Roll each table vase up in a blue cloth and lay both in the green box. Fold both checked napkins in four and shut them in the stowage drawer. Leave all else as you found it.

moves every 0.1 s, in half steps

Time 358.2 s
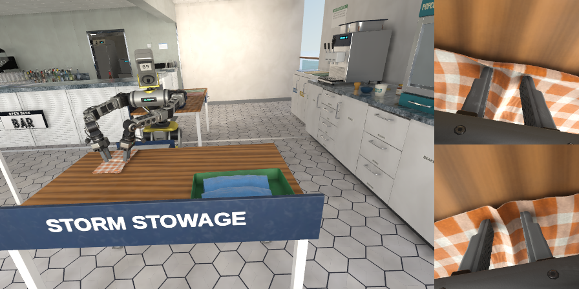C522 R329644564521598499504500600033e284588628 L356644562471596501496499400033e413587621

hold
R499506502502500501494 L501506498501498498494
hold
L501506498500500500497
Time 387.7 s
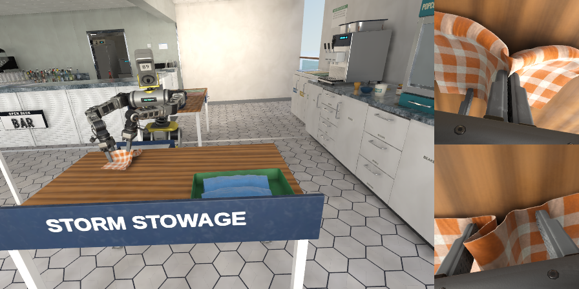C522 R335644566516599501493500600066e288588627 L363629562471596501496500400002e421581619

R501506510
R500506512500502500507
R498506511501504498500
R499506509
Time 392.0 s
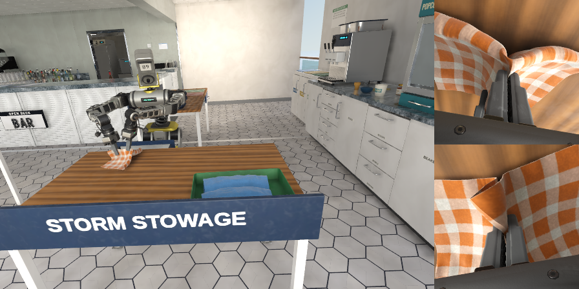C522 R343636566516599500504500600002e292585625 L363628562471596501496500400002e421580619

R499476502 L500478504501500498500
R497468501e496476500 L500472504
R497464501 L499468506
R497460501501500498500 L500464507
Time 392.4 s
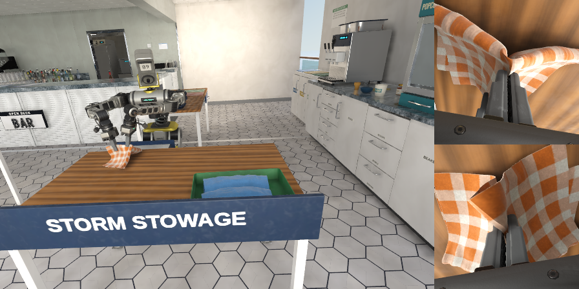C522 R343629567516599500504500600002e291581625 L362621563471596501496500400002e422577619

R498458503 L499464506499500497500
R496458502 L499462506
R497458501499500497500 L498462508
R497458501 L500462507
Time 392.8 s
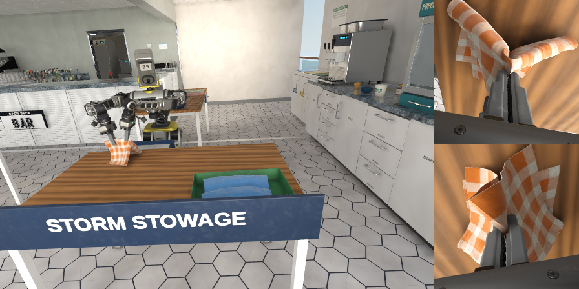C522 R342619567518598500504500600002e291577625 L362613565473596501496500400002e422573619

R497458501 L499462506501500498500e496472502
R499460502 L499464506
R499464502 L499468506
R497468501499500497500 L500472504
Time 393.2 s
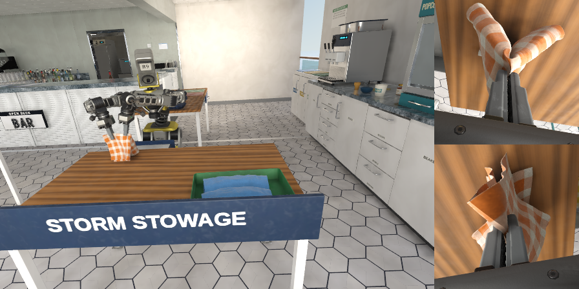C522 R342611567518598500504500600002e291573625 L362605566473596501496500400002e421568620

R497470501 L500474504499500497500
R499476502 L500480504
R499484502 L501486503
hold
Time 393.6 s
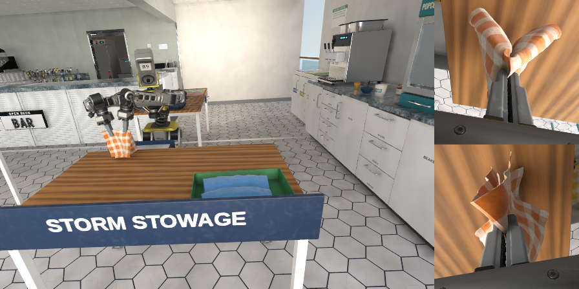C522 R342606568519598499504500600002e291571625 L362601567474597501496500400002e421566620

L500498500
R500500500
hold
hold
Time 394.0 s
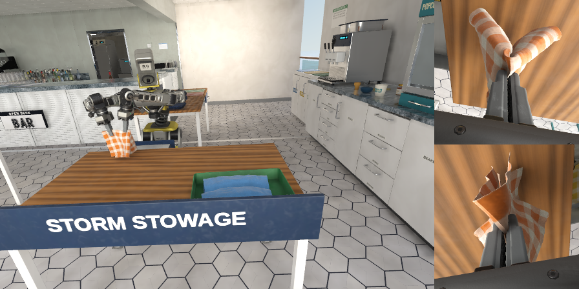C522 R342606568519598499504500600002e291570625 L362601567474597501496500400002e421566620

hold
hold
hold
R494500499496500500500 L494500499495500501500
R488500497490500501500 L489500498490500501500
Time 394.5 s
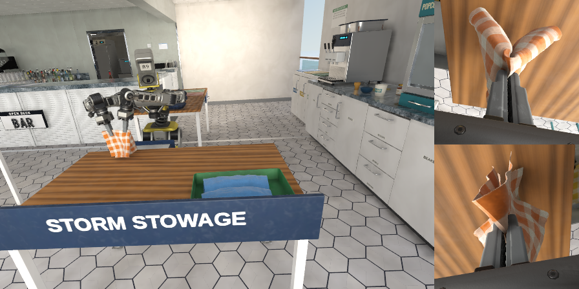C522 R341606568519598498504501600002e290571625 L361601567474597499496498400002e421566620

R484500495486500501500 L485500498486500501500
R481500496484500500500 L481500496484500500500
R477500496481500500500 L478500494481500500500
R475500495477500500500 L475500495477500500500
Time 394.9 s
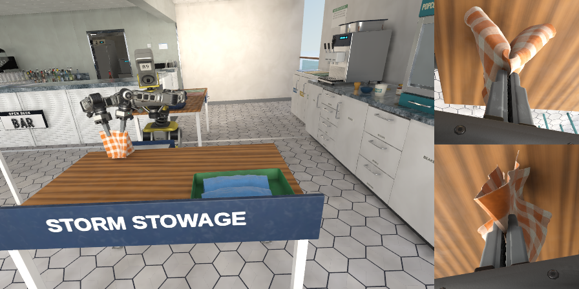C522 R337606567519597486504514599002e283572628 L357601566474596488496486401002e423566620

R476500493475500499500 L477500496476500502500
R475500495476500502500e458502524 L474500496476500502500
R475502495476500502500e460502525 L475504495476500502500e511494502
R476504493477500500500 L477504496476500502500e509492501
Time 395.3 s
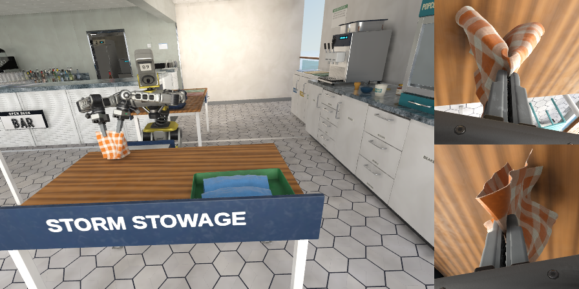C522 R332606565518593467503533594002e273573634 L352602565473591470496468405002e426566620

R478506494477500500500 L480506498477500500500
R481508496478500501500 L481508496479500499500
R483508497483500501500 L484508495483500501500
R488506497487500499500 L488506497486500501500
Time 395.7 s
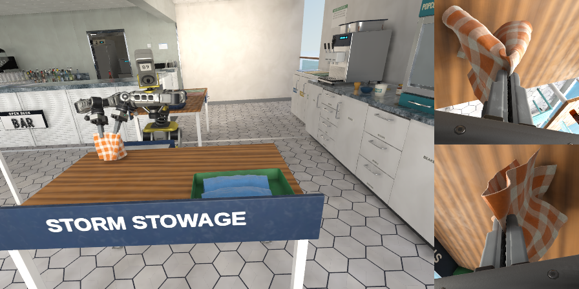C522 R327608564517587453503547588002e266575638 L348603564472585456497453412002e427566620

R494504499493500500500
R498500499
L500500500
hold
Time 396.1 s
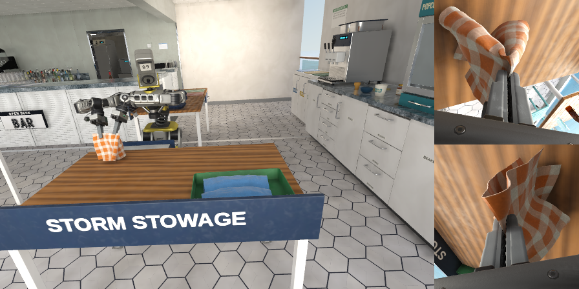C522 R326608564517585450503550587002e265576639 L347603564472584453497450413002e427567620

hold
hold
R500508504 L500508504
R499514509 L499514509
R499518513 L500518512
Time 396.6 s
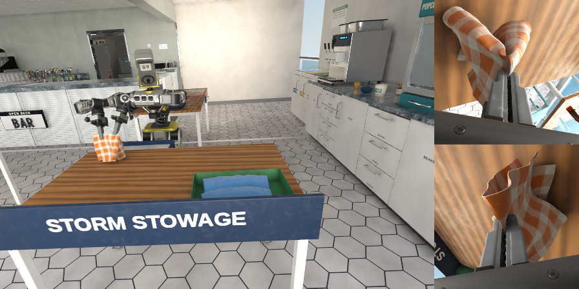C522 R326610565517585451503550587002e265577640 L347605565472584453497450413002e427567620

R498516515 L501516514
R499514518 L500514519
R501512522 L500512523
R500510528 L500512528
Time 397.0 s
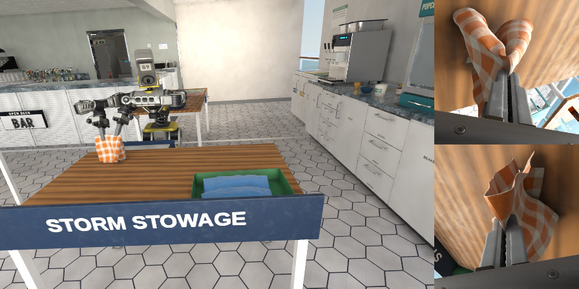C522 R326613568517585450503550587002e262578642 L347608568472584453497450413002e429569620

R500510531 L499510532
R499510532 L500510535
R499510532 L500512535
R499512532 L499514537
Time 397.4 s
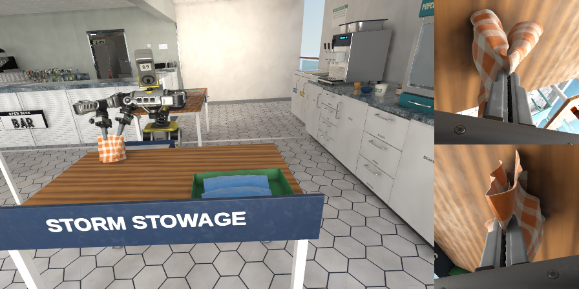C522 R326615576517585450503550587002e259579645 L347611577472584453497450413002e432569620

R499512532 L501514538
R499514532 L501516538
R500516531 L501520538
R500518531 L499522537e509502501
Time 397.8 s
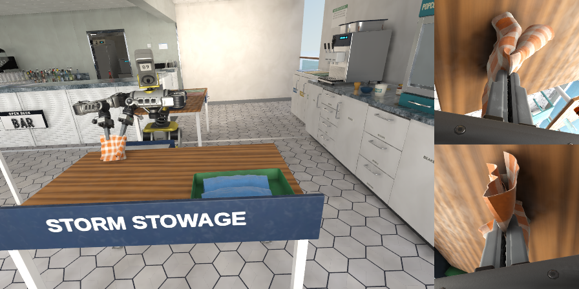C522 R326618583517585450503550587002e256581649 L347614585472584453497450413002e434571620

R500520531 L499524537e504502500
R500522531 L500524535
R500524531 L501528533
R500522531 L501528533
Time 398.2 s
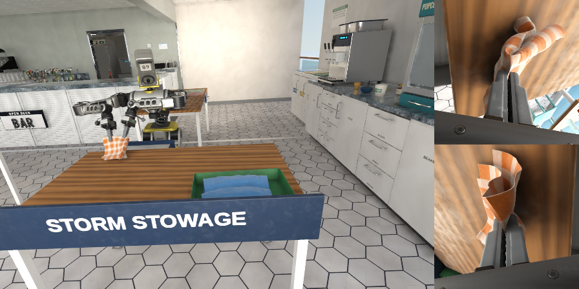C522 R326623590517585450503550587002e254582652 L347620593472584453497450413002e434572620

R499522529e488502516 L501528533
R499522529e488502516 L499526532
R501522529e490502513 L499526532
R501520526e494506510 L500526531
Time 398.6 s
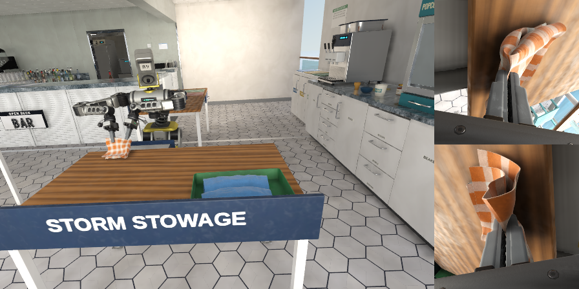C522 R327628597517585450503550587002e252583655 L347626600472584453497450413002e434575620

R499518525 L500524528
R498518527 L500524528
R499518525 L501522526
R500516523 L502520524
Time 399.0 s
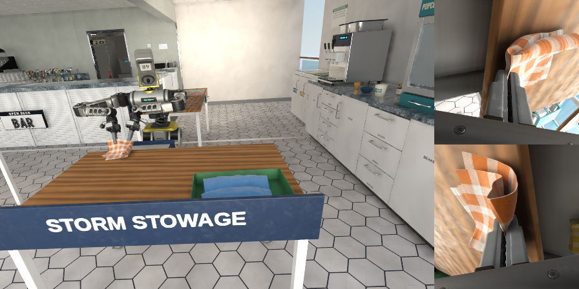C522 R326632602517585450503550587002e251585658 L347631606472584453497450413002e433578620

R500514523 L500518523
R499514521 L501516522
R499512521 L500514519
R499510518 L501512517
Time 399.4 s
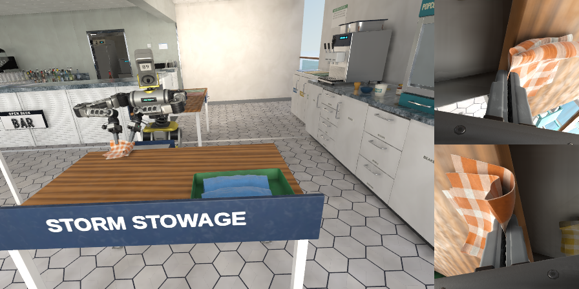C522 R327635607517585450503550587002e250586659 L347635611472584453497450413002e432580619

R499508513 L501510514
R500504507
L501502503
hold
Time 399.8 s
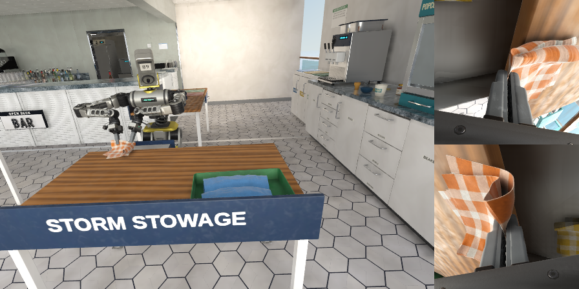C522 R327636609517585450503550587002e249587660 L347636613472584453497450413002e431581619

hold
hold
R499502506503500499500 L501504505503500499500
R497506512507500500500 L500508512507500500500
R497508517510500499500 L500512516510500499500
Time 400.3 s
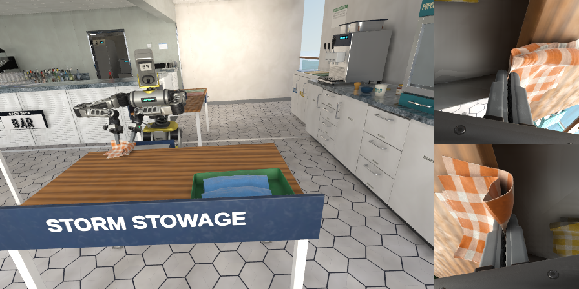C522 R327637611517587454503547588002e249587661 L347637615472585456497453412002e431582620

R498510520512500500500 L500514516513500498500
R497512524514500499500 L499514521514500499500
R498512527516500500500 L501514522514500499500
R498512527514500499500 L500516523514500499500
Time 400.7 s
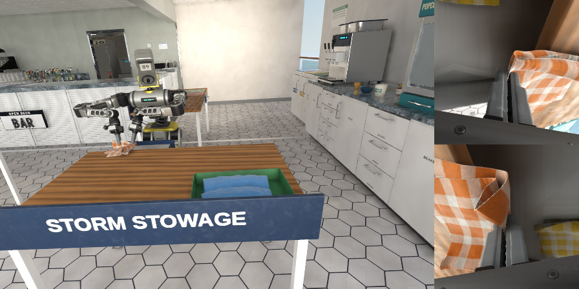C522 R326640616518591463503537593002e249587661 L347640619472590465496463407002e431584620

R498512527514500499500 L500516523515498498500
R496512526514500499500 L500514523515498498500
R498510522514500499500 L501512522514500499500e500500500
R499508518512500500500 L501510517512500500500
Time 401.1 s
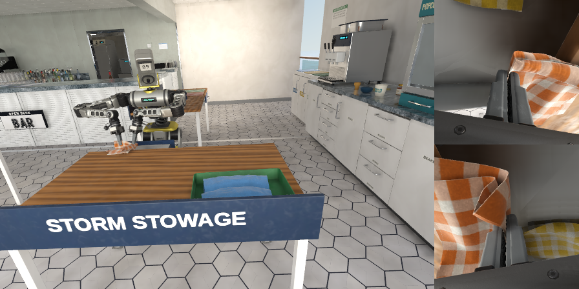C522 R326643622518595473504527596002e248587662 L346643624473593475496473404002e431586620

R498506515509500501500 L502508513508500498500
hold
hold
L502502501
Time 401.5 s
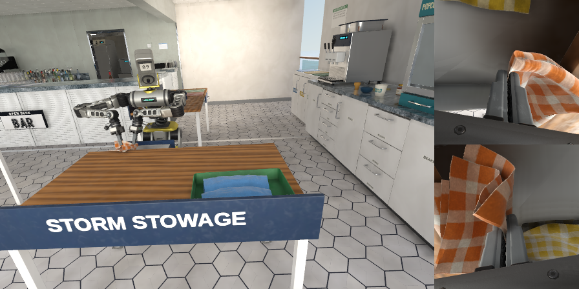C522 R326643623518595476504524597002e249587662 L346643625473594477496475403002e431586620

hold
hold
hold
hold
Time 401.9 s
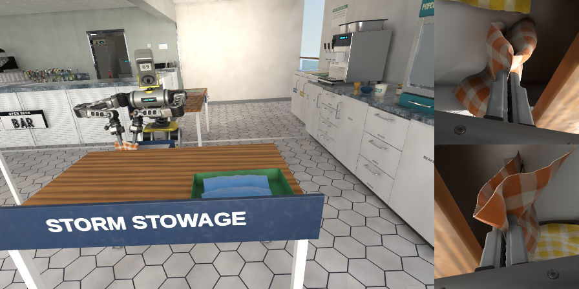C522 R326643623518595476504524597002e249587662 L346643626473594477496475403002e431586620

hold
hold
hold
hold
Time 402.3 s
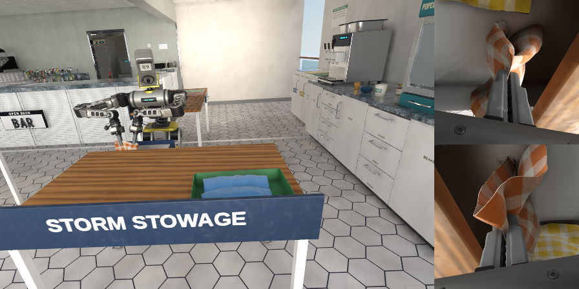C522 R326643623518595476504524597002e249587662 L346643626473594477496475403002e431586620

hold
hold
hold
hold
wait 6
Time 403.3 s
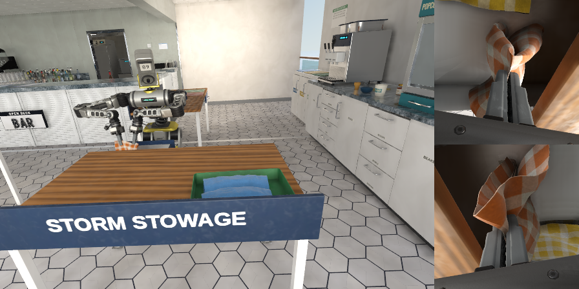C522 R326643623518595476504524597002e249587662 L346643626473594477496475403002e431586620

R499496497497500501500 L502496497498500499500
R500492493496500500500 L502490492496500500500
R499490490491500499500 L502484489493500500500
R498490487490500501500 L501480487491500499500
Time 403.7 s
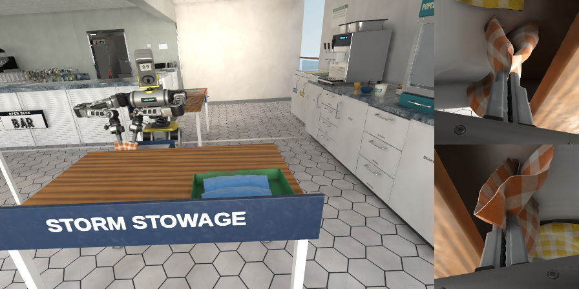C522 R326642622518594472504528596002e248587662 L347641624473593474496472404002e431585620

R500488488490500501500 L500480484489498498500
R501488487488500500500 L500480481488500500500
R499490486487500499500 L498482480488500500500
R499492486487500499500 L499482478488500500500
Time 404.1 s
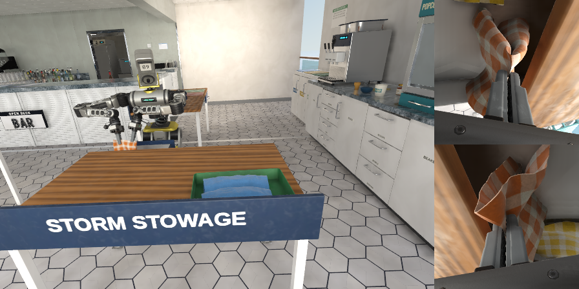C522 R326640619518591463504537593002e248587663 L346636620473590466497464407002e431582619

R499494486488500500500 L498484480487500502500
R501494487488500500500 L500488481487500502500
R500496488488500500500 L500492481488500500500
R499498490491500499500 L499492486491500499500
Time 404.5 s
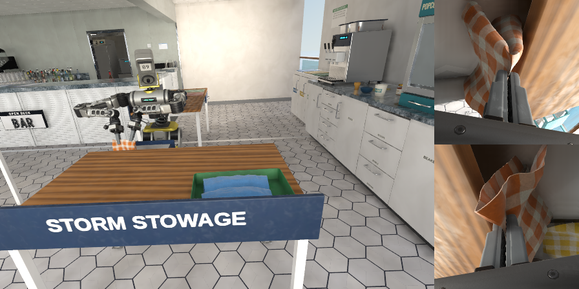C522 R326639616518588456504544590002e248587663 L346634616473587458497456411002e431580619

L500496493
R500500500499500502500
R500500500
hold
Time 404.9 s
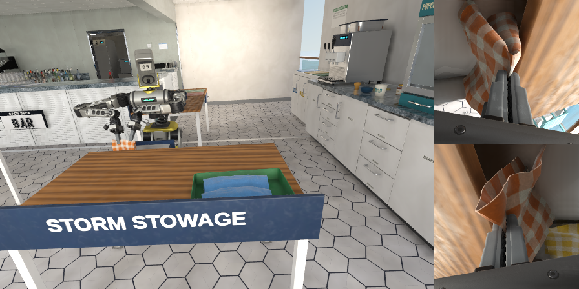C522 R326639615517588455503545589002e248587663 L346634615473586457497455411002e431580619

hold
hold
R500500493 L500500493
R501502487 L499502486
R502504485 L500506484
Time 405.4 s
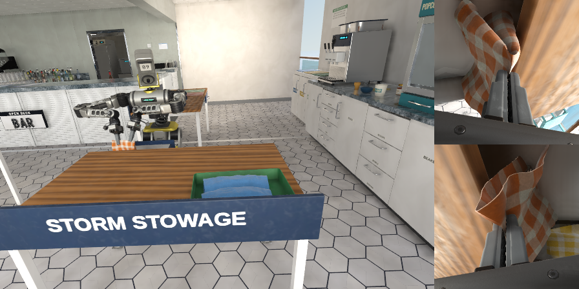C522 R326639613517588455503545589002e248587663 L346634613473586457497455411002e431580619

R501508487e501496494 L499508486
R499514490 L499512490
R499520495 L499518495
R501522503 L501520503
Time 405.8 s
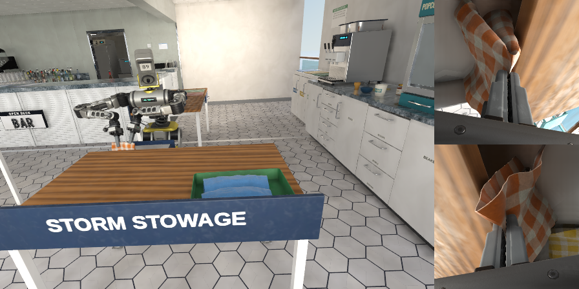C522 R326642612517588455503545589002e249588662 L346637611473586457497455411002e431581619

R500524507503500499500 L501520510502500501500
R500524512505500499500 L500520516504500500500
R499522513505500499500 L500520519505500499500
R500522516504500500500 L500520523505500499500
